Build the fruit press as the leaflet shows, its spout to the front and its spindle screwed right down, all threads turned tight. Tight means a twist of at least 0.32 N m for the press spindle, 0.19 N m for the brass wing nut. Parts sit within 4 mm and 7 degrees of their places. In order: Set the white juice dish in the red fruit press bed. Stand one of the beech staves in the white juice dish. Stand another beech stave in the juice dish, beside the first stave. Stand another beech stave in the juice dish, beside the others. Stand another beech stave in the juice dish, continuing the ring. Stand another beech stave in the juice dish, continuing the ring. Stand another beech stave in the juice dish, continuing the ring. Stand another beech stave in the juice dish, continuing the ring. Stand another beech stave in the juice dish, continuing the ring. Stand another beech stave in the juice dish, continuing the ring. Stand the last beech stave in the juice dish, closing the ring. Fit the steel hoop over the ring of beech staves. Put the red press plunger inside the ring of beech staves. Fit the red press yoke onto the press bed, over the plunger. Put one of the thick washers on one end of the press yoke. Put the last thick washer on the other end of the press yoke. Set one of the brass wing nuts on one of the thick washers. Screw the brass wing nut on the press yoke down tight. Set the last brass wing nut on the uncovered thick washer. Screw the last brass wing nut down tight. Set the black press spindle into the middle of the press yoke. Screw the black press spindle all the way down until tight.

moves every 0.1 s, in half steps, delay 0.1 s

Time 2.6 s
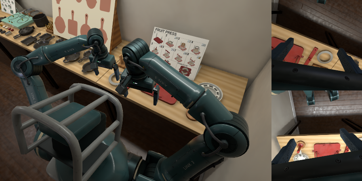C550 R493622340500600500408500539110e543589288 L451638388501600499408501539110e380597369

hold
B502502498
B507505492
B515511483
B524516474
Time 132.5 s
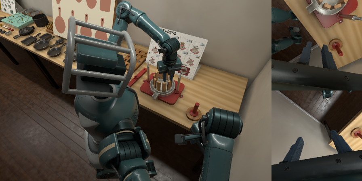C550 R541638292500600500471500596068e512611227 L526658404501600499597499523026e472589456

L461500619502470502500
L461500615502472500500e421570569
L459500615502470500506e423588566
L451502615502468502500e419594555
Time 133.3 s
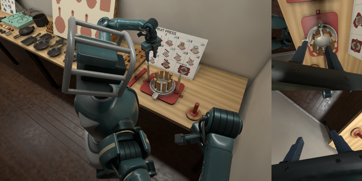C550 R541638292500600500471500596068e512611227 L506658447501600499579500561051e436624477

L418506552502474502517
L441508534502482502500
Re498500500 L466508518502490502500e471530493
L478508510502494502500e479510494
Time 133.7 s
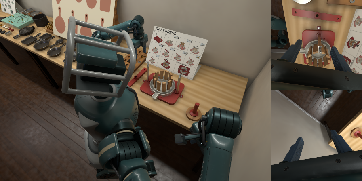C550 R541638292500600500471500596068e512611227 L491660457501600499569500573072e426638477

Re500500500 L476510510502494502500e473504493
L478508512500494500500e473506491
L480508509500496500500e479506494
L480508509500494500500e477508492
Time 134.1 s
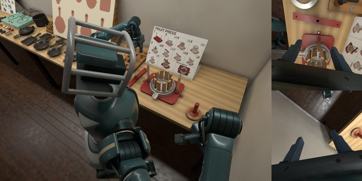C550 R541638292500600500471500596068e512611227 L487661459500600500566500575072e421640475

L478510508500494500504e473506491
L468524510500492500500
L453544514500488500500
L447558513500488500500e418512459
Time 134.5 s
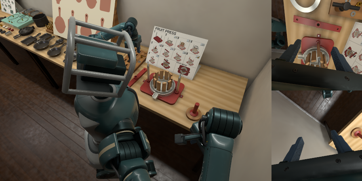C550 R541638291500600500471500596068e512611227 L481665461500600500562500579076e411643471

L448564509500490502500e421492453
L450566505500490502500e422482449
L453566504500490500500e428480447
L452568506500490500500e440490449
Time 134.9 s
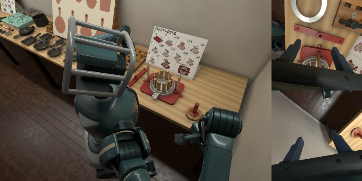C550 R541638291500600500471500596068e512611227 L470679463500600500555500584076e395640460

Re500502500 L452566506500490500500e448498450
L452568506500490500500e452502449
L453566504500490500500e460498452
L455566504500490500500e463498455
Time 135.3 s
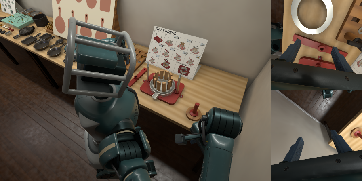C550 R541638292500600500471500596068e512611227 L460693464500600500549500587076e385640450

L455566504500490500500e467500456
L454566506500490500500e472502461
L455566504500490500500
L459558503500492500500
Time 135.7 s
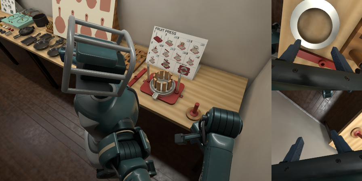C550 R541638291500600500471500596068e512611227 L450708465500600500542500591076e379640442

L469540503502494500500
L481524503
hold
hold
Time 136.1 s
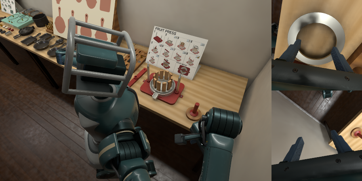C550 R541638291500600500471500596068e512611227 L445715465500600500539500592076e378640439

hold
L500510498
L502520498
L502522498498500498500
L500516500e502508500
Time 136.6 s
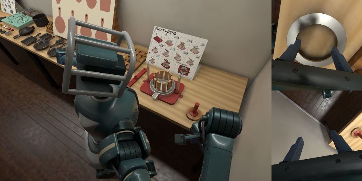C550 R541638291500600500471500596068e512611227 L445718465500600500539500592076e378640440

L500512500e502510500
L500506500500500500522
hold
L500500500
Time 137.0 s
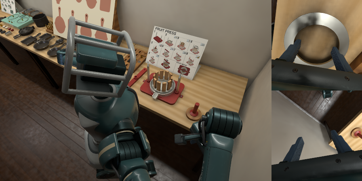C550 R541638292500600500471500596068e512611227 L445720465501600500539500592081e378641440

hold
hold
L500498500
L502494500
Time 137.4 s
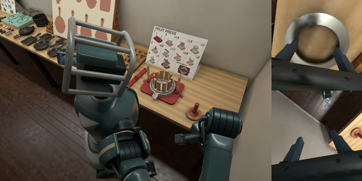C550 R541638292500600500471500596068e512611227 L445720465501600499539500592088e378641440

L506476499500502500500
L513456498500504500500
L522430500500508500500e505494507
L535410500500512500500e511494518
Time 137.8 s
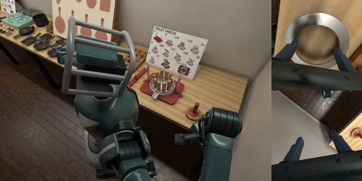C550 R541638292500600500471500596068e512611227 L449709465501600499542500591088e379640440

L543396499500514500500e517496529
L545392500500514500500e526498539
L547388500500516500500e534500549
Re500498502 L546388502502516500500e541482554
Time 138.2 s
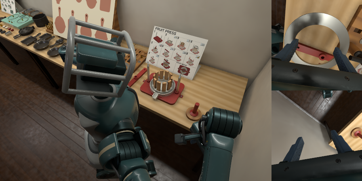C550 R541638292500600500471500596068e512611227 L457689465500600499551500586088e384639448

L546390502502516500500e546452551
L549394499500516500500e550436548
L564404493500522500500e564434552
L581420488500528500500e582450561
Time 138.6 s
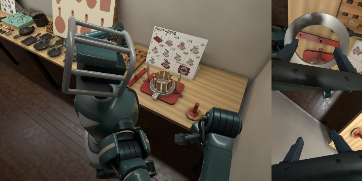C550 R541638291500600500471500596068e512611227 L467667464500600500562500578088e394628459

L601450481500536500500e606488576
L608478475500538498500
L590494473500532498500
L563498475500524498500
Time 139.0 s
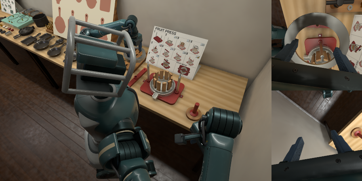C550 R541638292500600500471500596068e512611227 L488660460499600500580501560089e419631474

L549496478500520498500
L546498480498518500500
Re498500500 L556500471500522500500e583526515
Re498500500 L574500458500530500500e599512512
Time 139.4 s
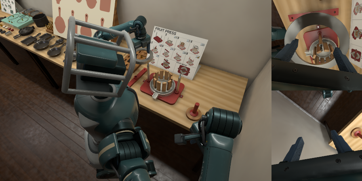C550 R541638292500600500471500596068e512611227 L500661454500600499589501546089e435638478

Re500500500 L591496443500538498500e617496505
Re502500500 L601498437500542500500e620480497
L596504438500542500500e604470488
L587516444500536498500e586466483
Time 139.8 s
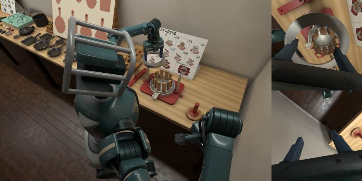C550 R541638292500600500471500596068e512611227 L518661443499600499598501521089e459635478

L573534454500530498500e566478483
L546556472500520498500
L523572486498512500500
L507578495498504500500
